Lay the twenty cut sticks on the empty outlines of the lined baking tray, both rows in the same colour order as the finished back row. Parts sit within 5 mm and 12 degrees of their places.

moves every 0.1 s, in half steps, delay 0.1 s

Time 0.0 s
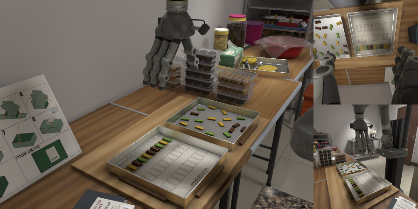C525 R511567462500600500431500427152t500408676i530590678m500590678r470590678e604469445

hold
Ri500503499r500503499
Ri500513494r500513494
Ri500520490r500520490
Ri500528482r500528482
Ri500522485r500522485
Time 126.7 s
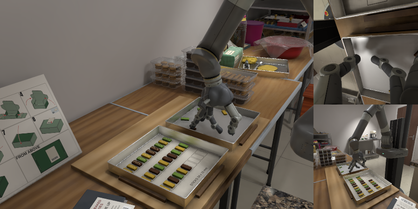C525 R559629487529595491433527569026t500474676i530625656m500524678r470625657e577483452

R491474509501528503500i500501499e511492494
R483478519505554509500
R472486525506574511500i500502498
R459492532509586510500
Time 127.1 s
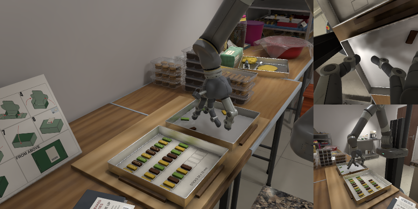C525 R555624490521597486455522587026t500474676i530623658m500524678r470625657e580481451

R451498537511592509500i500502498
R444498536514592508500i500503497
R442498536516592507500
R447500531518592504500
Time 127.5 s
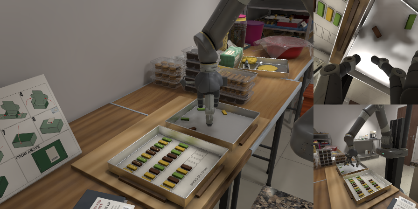C525 R544623498504599486521513597026t500474676i530622659m500524678r470625657e578482452

R452502525517590501500
R461510518513580499500e458526457
R470520513512564499500
R482522507508538497500
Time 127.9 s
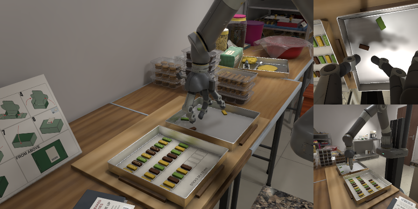C525 R534625504499600497575503566026t500474676i530622659m500524678r470625657e571486444

R495516502504516500500
R500508500502504501500
hold
hold
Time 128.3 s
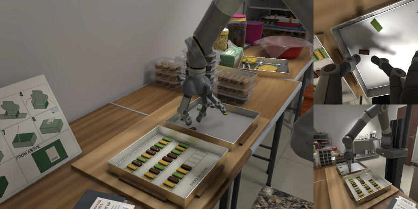C525 R532628504499600500583501556026t500474676i530622659m500524678r470625657e566490441

hold
R497518501t500504500i500502498m500496500
R494536504t500505500m500495500
R495534502
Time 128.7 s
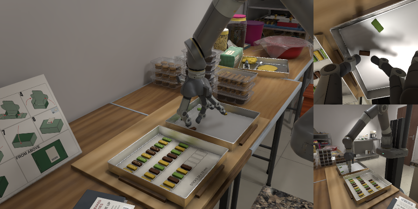C525 R532630504499600500583501556024t500476676i530622659m500522678r470625657e565491441

R497520501t500505500m500495500
Rt500505500m500495500
Rt500501499m500498499r500499501
R500504500t500504498i500501499m500492497r500496503
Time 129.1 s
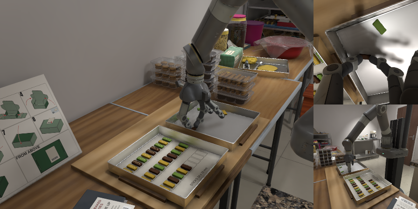C525 R531634505499600500583501556013t500481676i530621660m500518678r470625657e562494443

Rt500505499i500496504m500491497r500493506
Rt500505499i500492506r500493506
Ri500491507r500492506
R501498498i500492506r500492506
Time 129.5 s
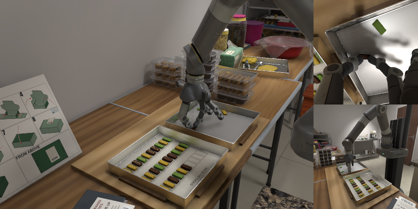C525 R531634505499600500583501556011t500482675i530615665m500516677r470619662e562494443

R501492498i500492505r500492506
R500480500i500496503r500492505
R500472500i500497502r500492505
R500480500i500496502r500492505
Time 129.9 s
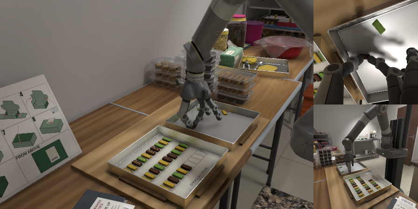C525 R531631505499600500583501556009t500482675i530608670m500514677r470608669e563493442

Ri500499501r500492505
Ri500499501r500493504
Ri500497501r500496502
R501496498500498500500i500499500
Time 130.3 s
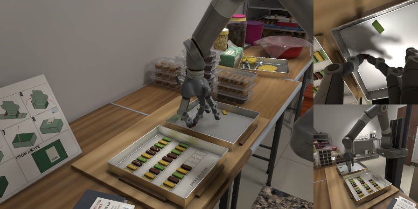C525 R531629505499600500583501556008t500482675i530607671m500514677r470600675e564491442

R500486491500488500500i500502499r500498500
R497474481500474500500
R494460460500450500500r500497501
R491454441500428500500
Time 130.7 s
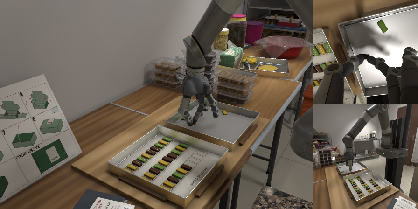C525 R531625501499600500573501568008t500483675i530604673m500514677r470597675e567489441

R489468421498414499500
R486488404498408499500
R484498394498406499500
R484498388498406499500
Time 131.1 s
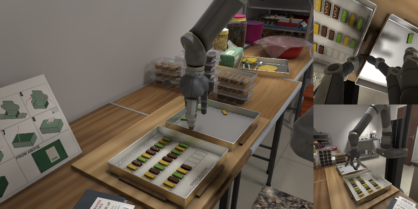C525 R528620483500600499516501599008t500483675i530606672m500514677r470596676e578480437

R483500390498406499500
R485506395498406499500
R487518411500412500500
R492532431498422499500
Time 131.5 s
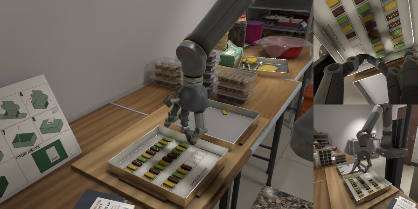C525 R525621459501600499446501584008t500483675i530606672m500513677r470596676e583477433

R493544453498442499500
R495550472497464501500
R499540487499484502500
R501526498
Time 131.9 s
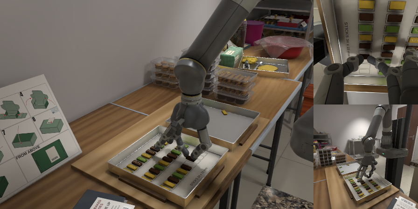C525 R523630450502600499418502557008t500483675i530606672m500513677r470596676e578480432

R502516501
R499512502
hold
hold
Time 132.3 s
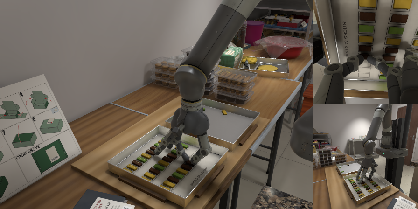C525 R523634450501600499418501557008t500483675i530606672m500513677r470595676e575482433

hold
R502502501i500502498
Rt500501499i500505496m500498499r500507497
R500496500t500496500i500514489m500505500r500517491
R501486503t500492501i500515489m500509501r500521487
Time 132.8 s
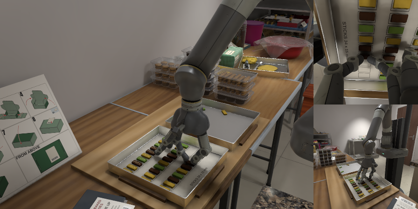C525 R523634450501600499418501557008t500483675i530605672m500514677r470599675e575482433

R507462514499500497500t500492501m500510501r500516489
R516440533500500496500r500514489
R530440566499500493500r500510492e541474516
R544454592499498488500i500505496e527484527
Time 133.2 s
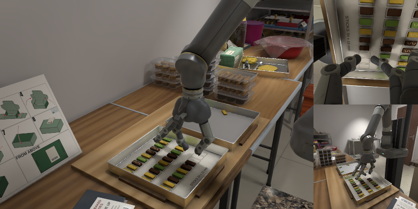C525 R526624455503600499418503557024t500475676i530615665m500523678r470620661e581479434

R551476611498498484500i500505496e505498537
R556492619497500481500i500505496e486510542
R558502620498500479500i500505496
R557504622498500479500i500505495
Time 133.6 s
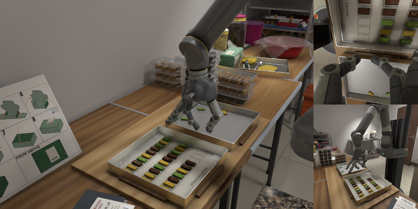C525 R538620480515599497419514557026t500474676i530620661m500524678r470624657e583478442

R557502622499500482500
R557502617500500485500i500504496
R548504598501500487500
R536506575500498489500
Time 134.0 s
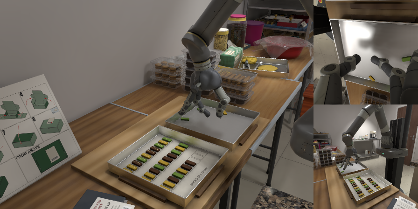C525 R551620505527596496421525556026t500474676i530620661m500524678r470624657e577483453

R520508544
R509506519
Ri500505496
R500500500
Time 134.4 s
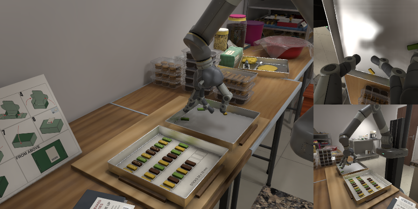C525 R555621514530595496422527556026t500474676i530621660m500524678r470624657e575486459

hold
Ri500501499
R500504500
R500522500
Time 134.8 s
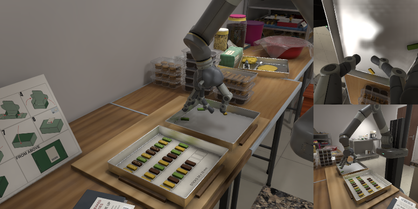C525 R555622514530595496422527556026t500474676i530625657m500524678r470624657e575486459

R500540500
R500540500
R501530498
R507514494
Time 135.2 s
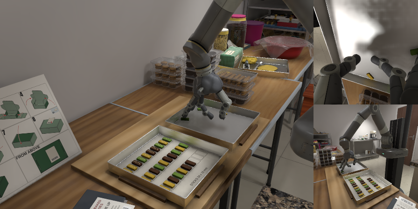C525 R555629514531595496422528556026t500474676i530625657m500524678r470624657e572490461

R515504487
R525502478
R529502474
R526500476
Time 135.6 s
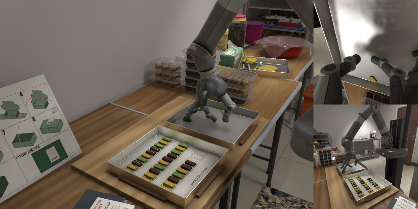C525 R559630510530595496421526556026t500474676i530627655m500524678r470624657e573489460

R518498484i500497502
R508492492i500497503
R501484498i500497503
R487476505499496502500i500499501
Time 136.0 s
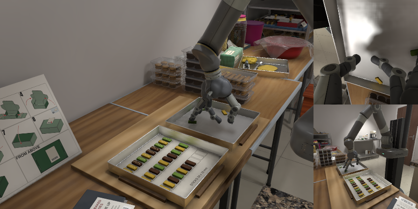C525 R562629507530595496421527556026t500474676i530625657m500524678r470624657e575486458

R468472512500488509500
R437478524501474518500i500501499
R412488535499464526500i500504497e507500514
R401504539498460530500
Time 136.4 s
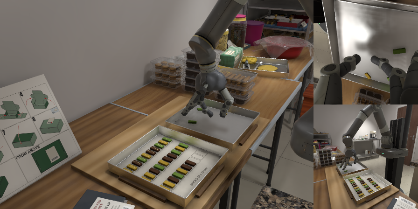C525 R551624511521598500412519544026t500474676i530622660m500524678r470624657e578484458

R404516538496462529500i500502498
R428520529497472523500
R454518519498482514500
R479510508499492508500
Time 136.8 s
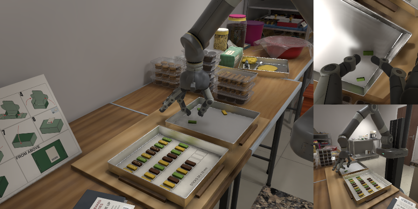C525 R533627518503600500402503521026t500474676i530625657m500524678r470625657e577487466

R494502504
hold
hold
R503520499500504500500t500504500m500496500
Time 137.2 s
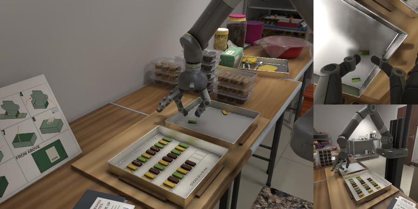C525 R531628519501600500402501519026t500474676i530625657m500524678r470624657e577488468

R504536500500508500500t500505500
R504534500t500505500m500496500
R503518499502504501500t500505500m500496500
R501508498t500505500m500496500
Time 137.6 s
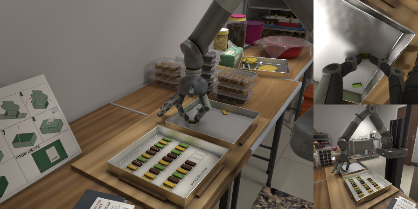C525 R532634519501600500403501523018t500479676i530625657m500520678r470624657e575491470

R500504500500500500500m500496500
Rt500502499i500499501m500497499
Rt500504499i500495505m500493498r500495504
R500504500t500505498i500493506m500491497r500493506
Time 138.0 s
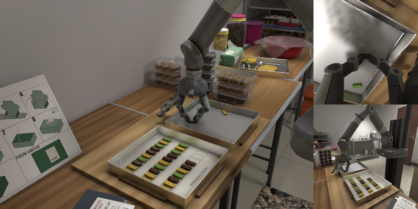C525 R532634519501600500403501523012t500482675i530624657m500517678r470624657e575491470

Ri500493506r500493506
Ri500492506r500492506
Ri500492506r500492506
R500498500i500492506r500492506
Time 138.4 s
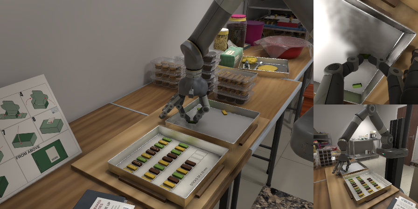C525 R532634519501600500403501523010t500482675i530616665m500516677r470615665e575491470

R500492500i500492505r500492505
R500480500i500492505r500492505
R501472498r500493504
R501480498i500493504r500492504
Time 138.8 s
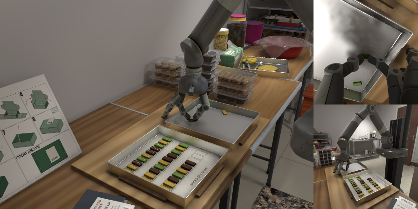C525 R532631519501600500403501523009t500483675i530606671m500515677r470606671e576490469

hold
Rr500494503
Ri500497501r500494503
R501496498
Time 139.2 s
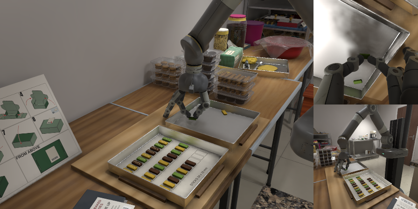C525 R532629519501600500403501523008t500483675i530600674m500514677r470598675e577489468

R500486485500502500500i500498501
R497474463500506500500i500496501
R495460428500510500500
R491454397500514500500
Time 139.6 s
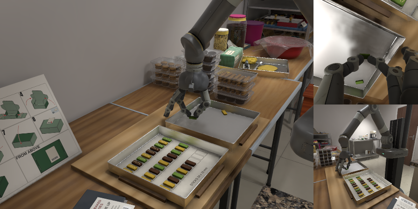C525 R532625513501600500404501526008t500483675i530596676m500514677r470595676e578486465

R489468377500520500500
R491486369499526497500
R491498367499528497500
R490506366498526499500
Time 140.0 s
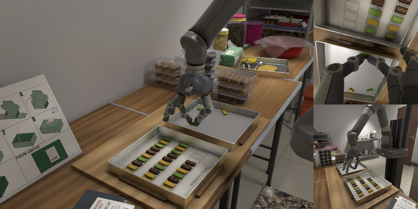C525 R530620486501600500409501542008t500483675i530594676m500514677r470595677e584478450

R491518373498522499500
R491532387498518499500
R494546416498512499500
R496550450498506499500
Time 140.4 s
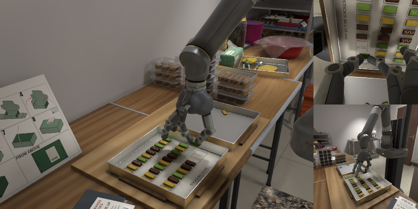C525 R528625460501600500417501556008t500483675i530594676m500514677r470595677e583477438

R498540479e470518489
R500526496e480512496
R500516500499500502500
R502512501
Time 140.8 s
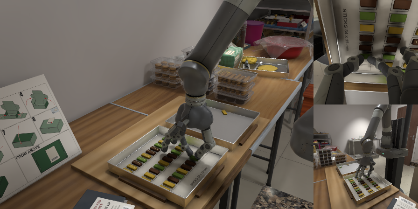C525 R527633455502600499418502557008t500483675i530594676m500514677r470595677e577481435

hold
R500500500
hold
hold
R499502502t500503499i500503499m500496498r500503498
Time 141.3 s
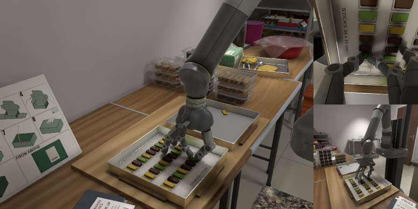C525 R527634455502600499418502557008t500483675i530594676m500514677r470595677e576482435

Rt500498500i500515493m500501500r500514492
R500496500t500493501i500519490m500507501r500524486
R501486503500502500500t500491500i500521487m500509501r500521487
R507462514501512498500t500492501i500516489r500516489
